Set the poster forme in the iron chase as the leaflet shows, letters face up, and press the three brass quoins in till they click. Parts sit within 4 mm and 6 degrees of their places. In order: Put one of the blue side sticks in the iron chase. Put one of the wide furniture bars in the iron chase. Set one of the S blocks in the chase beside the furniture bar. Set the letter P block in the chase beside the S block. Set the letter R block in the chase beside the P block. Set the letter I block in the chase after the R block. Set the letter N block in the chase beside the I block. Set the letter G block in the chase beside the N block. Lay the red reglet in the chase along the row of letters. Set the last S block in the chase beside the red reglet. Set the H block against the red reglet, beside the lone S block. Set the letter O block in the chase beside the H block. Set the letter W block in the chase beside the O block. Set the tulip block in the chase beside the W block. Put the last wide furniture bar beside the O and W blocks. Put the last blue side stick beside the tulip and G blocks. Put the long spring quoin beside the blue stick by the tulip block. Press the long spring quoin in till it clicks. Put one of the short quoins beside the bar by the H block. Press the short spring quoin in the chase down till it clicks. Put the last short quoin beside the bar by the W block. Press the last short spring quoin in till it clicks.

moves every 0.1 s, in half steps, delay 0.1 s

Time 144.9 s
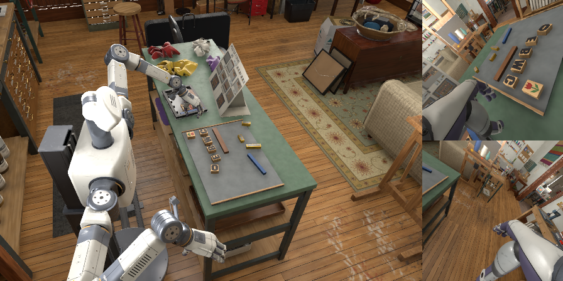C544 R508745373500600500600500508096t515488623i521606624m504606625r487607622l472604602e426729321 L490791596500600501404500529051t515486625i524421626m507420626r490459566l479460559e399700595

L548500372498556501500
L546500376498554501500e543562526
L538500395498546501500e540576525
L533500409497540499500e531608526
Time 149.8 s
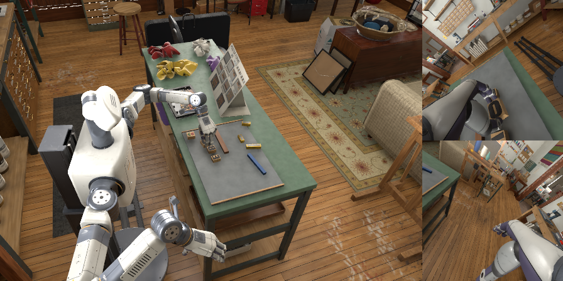C544 R507745373500600500600500508096t515488623i521606624m504606625r487607622l472604602e426729321 L505790553502600497445504583037t515480624i524428625m506428625r490458556l478459552e414746602

L476500562500476500500e464310505
L473500576499468498500
L462500605499456498500
L451500623499448498500
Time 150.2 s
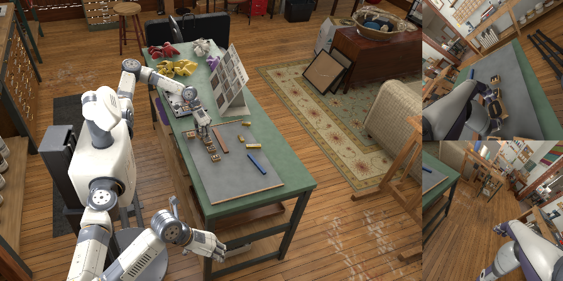C544 R508745373500600500600500508096t515488623i521606624m504606625r487607622l472604602e426729321 L499791567503600497429504570037t515480624i524428625m506428625r490458556l478459552e406711600

L447500632498446497500
L446500633498446497500
L448500630499448498500
L448500630501446497500
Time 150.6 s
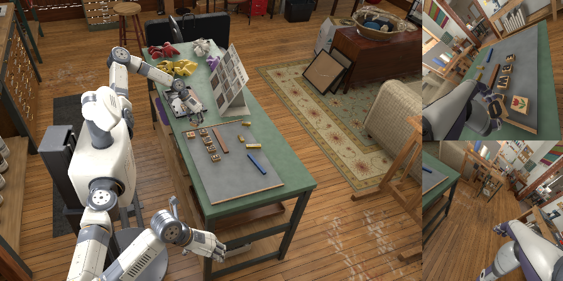C544 R507745373500600500600500508096t515488623i521606624m504606625r487607622l472604602e426729321 L489790593506600497408507539037t515480624i524428625m506428625r490458556l478459552e395702595

L449502627501446497500
L447502628501448497500e469498490
L448502630501448497500e475502493
L450500629501448497500e484502496
